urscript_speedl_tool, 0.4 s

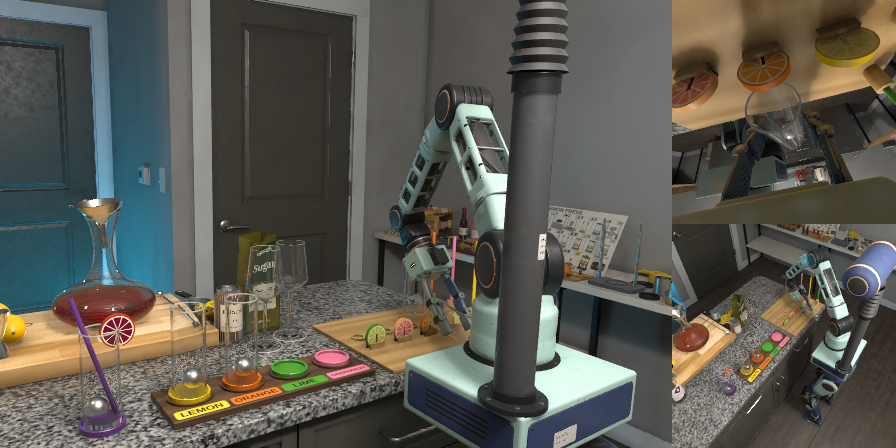R 277 414 1215, 35 77 -53, 83 1 56, 58. Base. Camera 1397, 0 16 99, 100 -2 0

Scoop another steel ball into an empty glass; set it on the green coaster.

speedl(in_tool([-0.060, -0.051, -0.042, 0.30, 0.59, -0.37]), a=5)
rq_move(166)
set_base([0.000, 0.000, 0.000])
